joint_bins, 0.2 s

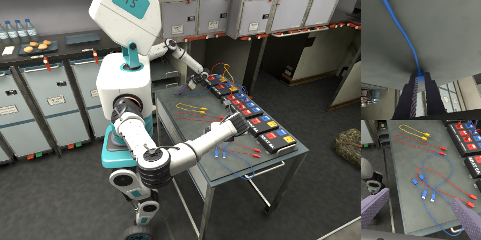R joints 128 72 -124 107 -46 67 120, 429 -228 1068, 6 62 -78, 99 -10 0, 128. L joints 88 48 -130 67 -76 99 -3, 327 481 832, -70 22 -68, -30 -95 0, 15. Torso joints 383. Base. Camera 158 -890 1728, 11 76 -64, 99 -13 1

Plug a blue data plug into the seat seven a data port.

128 128 128 128 128 128 128 255 139 134 129 138 127 136 131 0 128 128 128 128
